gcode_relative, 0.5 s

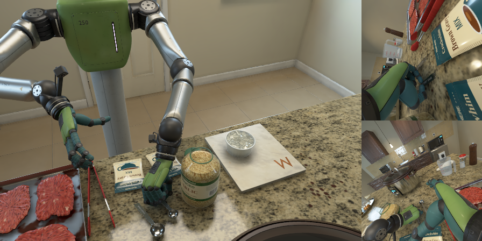R 701 -31 216, 30 84 -46, 94 -33 1, 96, tips 16 -36 106, 21 130 107, 4 130 108, -13 131 104, -31 125 83. L 793 98 5, 44 20 -87, -42 91 0, 0, tips 17 -35 105, 19 -54 108, 6 -44 68, -10 -41 61, -22 -40 55. Camera 1279 10 693, -76 23 -61, 29 96 0

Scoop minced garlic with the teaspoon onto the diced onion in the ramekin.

T2 G91 G1 X0.2 Y0.2 Z-1.7 A0.2 B-0.4 C0.0 S0.0
T2 M100 (ring) 0.1 0.1 1.2
